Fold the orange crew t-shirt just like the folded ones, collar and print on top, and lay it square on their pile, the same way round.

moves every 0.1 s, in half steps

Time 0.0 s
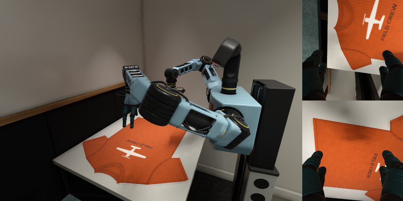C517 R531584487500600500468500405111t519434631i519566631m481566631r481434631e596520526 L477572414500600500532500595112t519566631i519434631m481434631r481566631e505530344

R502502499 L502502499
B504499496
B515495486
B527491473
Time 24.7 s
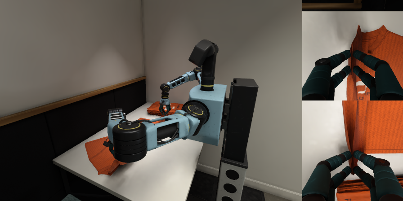C517 R527621543500600500412500548001t518492631i519509632m481509632r481491631e598541552 L457621410500600500412500548002t518508630i519491631m481491631r481508631e484556339

R542536477 L542536477
R542534477 L542536477
R542534477 L542536477
R542534477 L542534477
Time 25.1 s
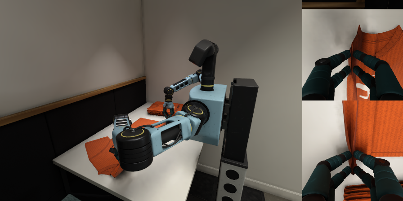C517 R534627540500600500412500548001t518492631i519509632m481509632r481491631e604545552 L464627406500600500412500548002t518508630i519491631m481491631r481508631e487559335

R542534479 L542534477
R544534478 L542532477
R544532478e545556497 L542534477
R542532477 L542532477
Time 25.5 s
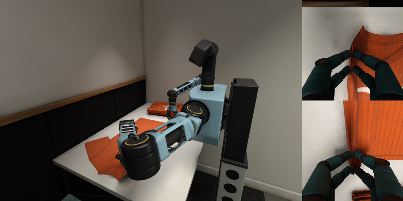C517 R540632536500600500412500548001t518492631i519509632m481509632r481491631e611552552 L470632403500600500412500548002t518508630i519491631m481491631r481508631e491561331

R542530477 L542530479
R540528479 L540528479
R538526478 L537528480
R535524479 L535524481
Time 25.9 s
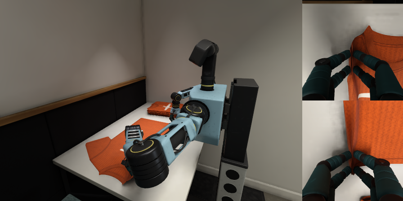C517 R548637532500600499412500548001t518492631i519509632m481509632r481491631e621568549 L477638399500600500412500548002t518508630i519491631m481491631r481508631e496563327

R532522483 L532522483
R529518486 L528518483
R524514489 L523514486
R517510491 L517510491
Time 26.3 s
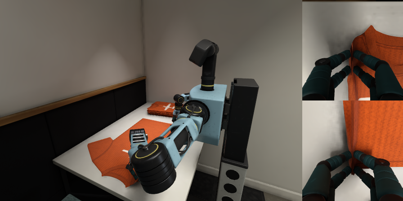C517 R552640529500600500412500548001t518492631i519509632m481509632r481491631e627578544 L482641396500600500412500548002t518508630i519491631m481491631r481508631e499565325

R512506493 L512508493
hold
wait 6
Rt501530479i500457463m500457463r500541464 Lt500472481i500543464m500541465r500460465
Rt501514491i500474482m500475482r500525483 Lt500487491i500526482m500524483r500477483
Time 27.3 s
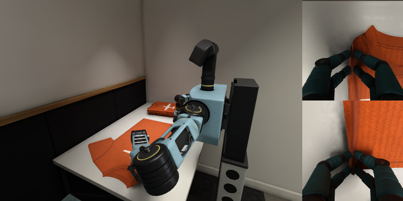C517 R554641529500600500412500548001t518492631i519509632m481509632r481491631e629580542 L483642395500600500412500548002t518508630i519491631m481491631r481508631e500565324

Rt500488499i500506497m500506497r500493497 Lt500512500i500494498m500494498r500508498
Rt500476501i500523500m500524500r500477500 Lt500524501i500477500m500477500r500524500
Rt500474501i500527500m500527500r500474500 Lt500526502i500473501m500473501r500528501
Rm500523501r500477501 Lt500518501i500478501r500524501
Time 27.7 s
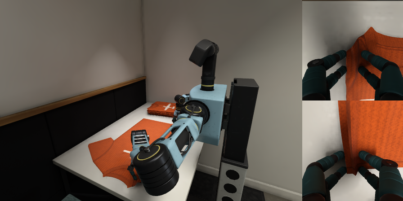C517 R554641529500600500412501548036t518472631i519524631m481525631r481475631e629580542 L483642395500600500412500548037t518528631i519475631m481475631r481524631e500565324

Rt500494500i500510500m500509500r500491500 Lt500505500i500491500m500490500r500510500
Ri500502500 Lm500498500r500502500
Rt500502500m500499500r500501500 Lr500498500
Lm500501500
Rm500499500
R502504499 L502502499
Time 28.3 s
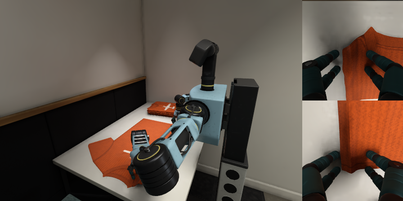C517 R554641529500600500412501548050t518467631i519534631m481534631r481466631e629580542 L483642395500600500412500548051t518534631i519466631m481466631r481533631e500565324

L504502499
R505502497 L507502498i500501500
R507500496
R507500496 L506502495
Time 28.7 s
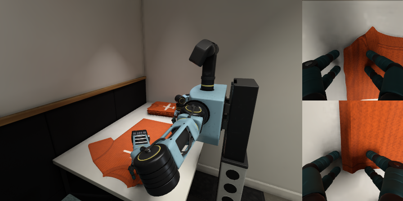C517 R555641528500600500412500548050t518467631i519534631m481533631r481466631e629580542 L484642395500600500412500548051t518534631i519467631m481466631r481533631e501565324

R507500496 L506500495
R507500496
R507500496
hold
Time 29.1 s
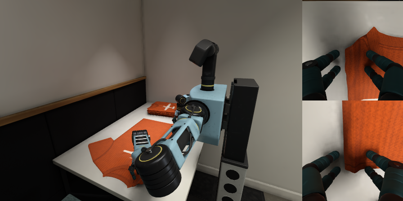C517 R556641528500600500412501548050t518467631i519534631m481533631r481466631e631581540 L484641395500600500412500548051t518534631i519467631m481466631r481533631e502565324

hold
R502502499
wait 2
R502496499 L500498500
R501488498 L500492500
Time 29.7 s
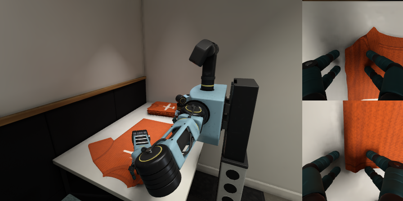C517 R556640528500600500412501548050t518467631i519534631m481533631r481466631e631582540 L484641395500600500412500548051t518534631i519467631m481466631r481533631e502565324

R498478499 L500492500
R498478501 L500496500
hold
hold
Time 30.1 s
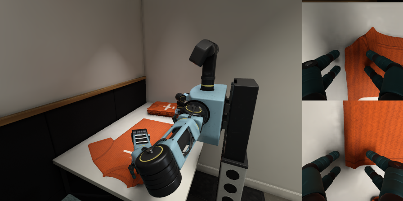C517 R555637528500600500412500548050t518467631i519534631m481533631r481466631e631582540 L484640395500600500412500548051t518534631i519467631m481466631r481533631e502565324

hold
hold
R498496501 L498496499
R495490503 L495490503
R488478507501500502500 L488478505
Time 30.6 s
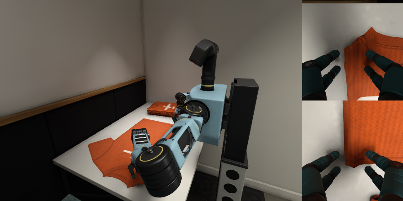C517 R555636528500600500412501548050t518467631i519534631m481533631r481466631e630581541 L484640395500600500412500548051t518534631i519467631m481466631r481533631e502565324

R482468511 L481468507501500498500
R472460517 L472458510
R465454521 L464452516
R456452522 L458448523
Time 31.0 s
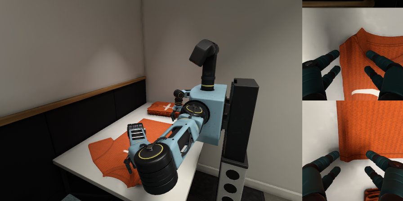C517 R551629531500600500412499548050t518467631i519534631m481533631r481466631e626577545 L479632397501600500412501548051t518534631i519467631m481466631r481533631e500564325

R451452525 L453448525
R446454528 L450450529
R443458529e437374523 L447452530
R441464530 L446458534
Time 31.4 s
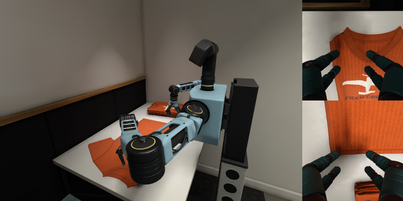C517 R542621536500600500412500548050t518467631i519534631m481533631r481466631e616557551 L471623402501600500412501548051t518534631i519467631m481466631r481533631e493561329

R439470530 L444464533
R436476531 L442470535
R436480531 L442476535
R434482530 L440480534e465472542
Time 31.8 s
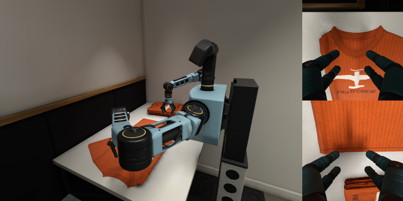C517 R532617541500600500412500548050t518467631i519534631m481533631r481466631e604543552 L462618407501600500412501548051t518534631i519467631m481466631r481533631e486557336

R434484530 L438482534e466472542
R434486530 L436482533e468476545
R436490531 L438486534
R443494529 L443490531
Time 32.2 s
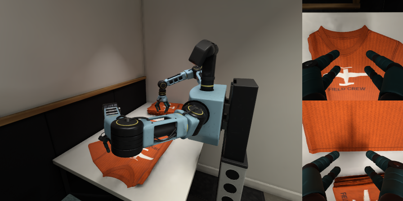C517 R519614547500600500412500548050t518467631i519534631m481533631r481466631e593537551 L449615414501600500412501548051t518534631i519467631m481466631r481533631e480554344

R451496525 L450494527
R463498518 L463498520
R475498513 L477500514
R488500507
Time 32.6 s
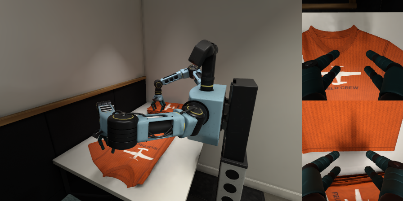C517 R512613551500600500412500548050t518467631i519534631m481533631r481466631e585536550 L442614418501600500412501548051t518534631i519467631m481466631r481533631e477552350

L498500501
hold
hold
L501502498
R502512499e498510501 L500512500e499508502
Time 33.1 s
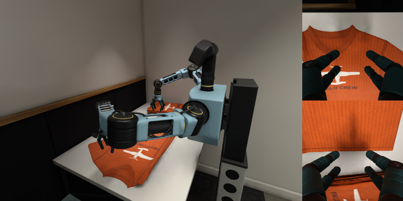C517 R511613551499600500412499548050t518467631i519534631m481533631r481466631e585535550 L441614418501600500412501548051t518534631i519467631m481466631r481533631e477552351

R502528499e498526501 L500528500e499524502
R502546499e498542501 L502546501e499540502
R501554498e496548499 L502554499e500548500
R501552498e498550499 L502552499e500550500
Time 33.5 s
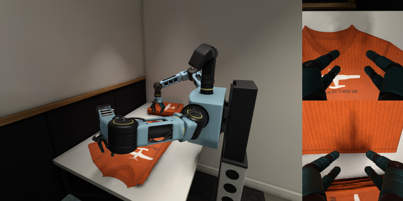C517 R511620551500600500412500548050t518467631i519534631m481533631r481466631e585541550 L441620418501600500412501548051t518534631i519467631m481466631r481533631e476558351

R502540499e499542498 L502540499e500542500
hold
hold
hold
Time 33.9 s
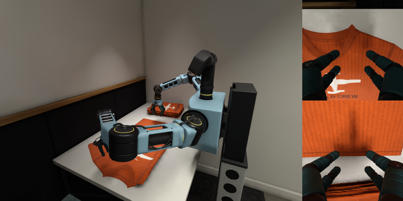C517 R511624551499600500412499548050t518467631i519534631m481533631r481466631e585547550 L441625418501600500412501548051t518534631i519467631m481466631r481533631e477564351

hold
R495504503 L495506503
R486508506 L488508507
R476514511500498500500 L478512512
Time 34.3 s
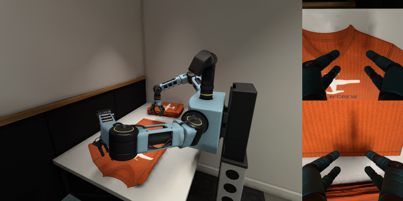C517 R510625552500600500412500548050t518467631i519534631m481533631r481466631e584547550 L440625419501600500412501548051t518534631i519467631m481466631r481533631e476564352

R466518515 L470518516
R462524516 L465524521501500502500
R461528518500500500500 L463528520
R466532517 L465530519
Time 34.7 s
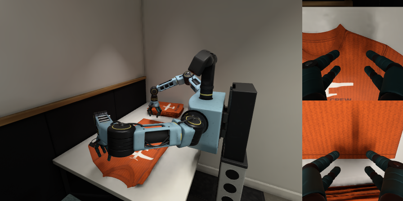C517 R504628554500600500412500547050t518467631i519534631m481533631r481466631e576548549 L435629422500600500412500547051t518534631i519467631m481466631r481533631e474564357

R468534516 L470534516
R473538513 L475536515
R476540511 L478540512
R481542509 L480542511
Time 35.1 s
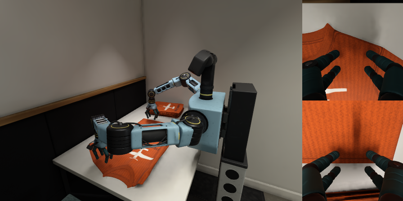C517 R499634557500600500412500547050t518467631i519534631m481533631r481466631e570552548 L429635425500600500412500548051t518534631i519467631m481466631r481533631e472567362

R485544508 L483542507
R488538505 L490536505
R494528505 L495528503
R498516501
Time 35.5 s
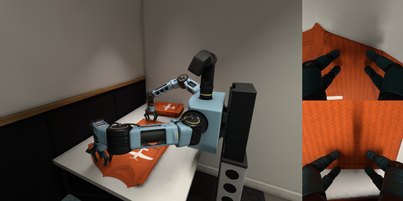C517 R496641558500600500412500547050t518467631i519534631m481533631r481466631e566555547 L427641426500600500412500548051t518534631i519467631m481466631r481533631e470569365

L500508500
hold
L501502498500498500500
hold
hold
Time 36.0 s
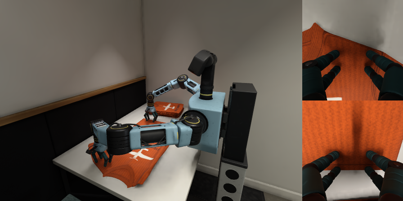C517 R496642559500600500412500547050t518467631i519534631m481533631r481466631e565555547 L427642426500600500412500547051t518534631i519467631m481466631r481533631e470570365

R502502499 L502502501
R502504499 L502504501
R502508499 L502506501
R502508499 L502508499
R502508501 L502508499
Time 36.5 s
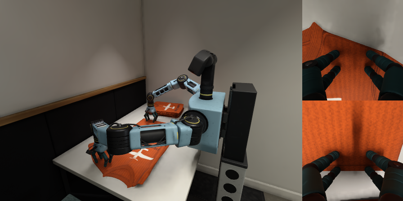C517 R496643558500600500412500547050t518467631i519534631m481533631r481466631e565556547 L427642426500600500412500547051t518534631i519467631m481466631r481533631e470570366

R502508501 L502508499
R502508499 L502508499
R501508498 L502510499
R502508499 L501510498
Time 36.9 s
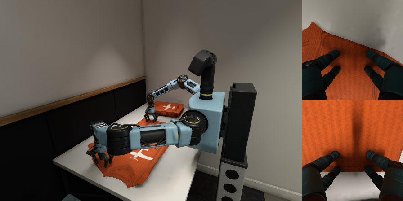C517 R496643558500600500412500547050t518467631i519534631m481533631r481466631e565556547 L427643426500600500412500547050t518534631i519467631m481467631r481533631e470570366

R502508499r500501500 L501510498
Ri500499500 Lt500499500
hold
Rm500499500r500500501 Li500499500
Rt501499500
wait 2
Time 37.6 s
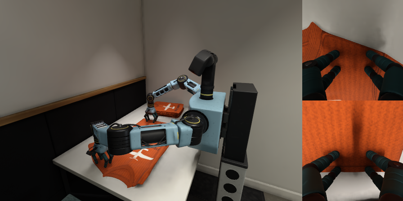C517 R496643558500600500412500547050t519467631i519534631m481534631r481467631e565556547 L427644426500600500412500547050t518533631i519467631m481467631r481533631e470571366

Rt500501500i500498500m500498500r500501500 Lt501498499i500501500m500501500r500499500
Rt500505500i500495500m500495500r500505500 L502508499t500495499i500505500m500505500r500495500
R500506500 Lt500495500
Rt500505500i500495500m500495500 Lt500495500
Rt500505500i500495500m500495500r500505500 Lt500496500i500505500m500505500r500495500
